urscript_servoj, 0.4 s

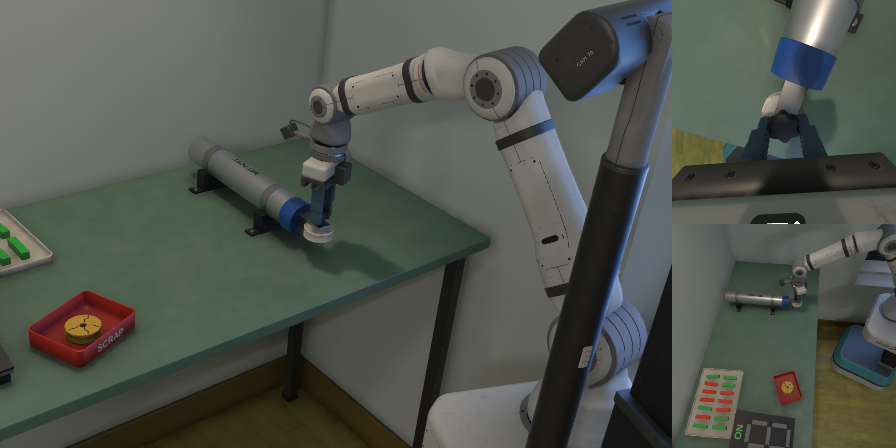R joints -27 32 88 0 61 -20, 580 264 98, 0 1 -100, 72 -69 -1, 32. Torso joints 379. Camera -828 774 900, 82 -32 -48, -31 -95 10
servoj([-0.4664, 0.5525, 1.5311, 0.0077, 1.0563, -0.3431])
rq_move(181)
set_torso([0.379])

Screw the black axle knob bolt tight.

servoj([-0.4653, 0.5579, 1.5207, 0.0067, 1.0666, 0.5178])
rq_move(254)
